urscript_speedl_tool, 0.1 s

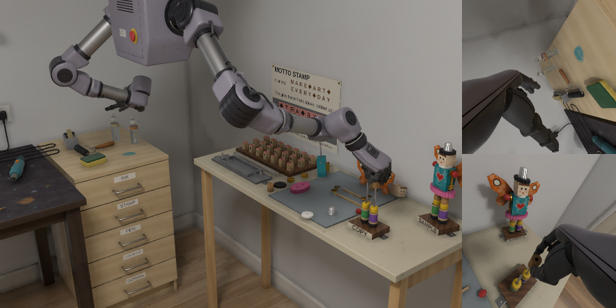R 416 668 1438, 8 97 25, 86 6 -51, 8, tips 15 31 124, 22 62 125, 5 45 63, -12 43 55, -28 40 51. L -512 631 2155, -90 42 11, -23 -24 -94, 96, tips 15 12 123, 26 -105 124, 5 -106 125, -16 -106 122, -40 -102 103. Base. Camera 1643, -1 37 93, 100 3 0

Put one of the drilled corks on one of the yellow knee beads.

speedl(in_tool([-0.031, 0.007, 0.117, 0.00, 0.00, 0.00]), a=5) # right
rq_move(255) # right
set_thumb([0.000, 0.000, 0.000]) # right
set_index([0.000, 0.000, 0.000]) # right
set_middle([0.000, 0.000, 0.000]) # right
set_ring([0.000, 0.000, 0.000]) # right
set_little([0.000, 0.000, 0.000]) # right
speedl(in_tool([0.000, 0.000, 0.000, 0.00, 0.00, 0.00]), a=5) # left
rq_move(0) # left
set_thumb([0.000, 0.000, 0.000]) # left
set_index([0.000, 0.000, 0.000]) # left
set_middle([0.000, 0.000, 0.000]) # left
set_ring([0.000, 0.000, 0.000]) # left
set_little([0.000, 0.000, 0.000]) # left
set_base([0.000, 0.000, 0.00])
